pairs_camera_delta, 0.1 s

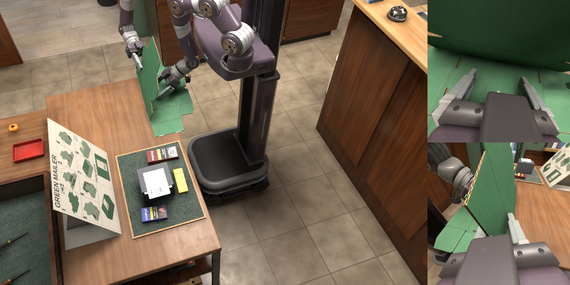R -320 -356 1812, 45 86 -25, -81 27 -52, 41. L -267 -240 1796, -76 57 32, -30 -74 60, 94. Base. Camera 1270, 0 -63 -78

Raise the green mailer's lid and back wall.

R: position x=+0 y=+0 z=+0 rotation rx=+0.2 ry=+0.1 rz=-0.2 grip=-1 | L: position x=+1 y=+4 z=+2 rotation rx=-0.6 ry=+0.7 rz=-0.6 | base forward=+0 left=+0 turn_left=+0.0
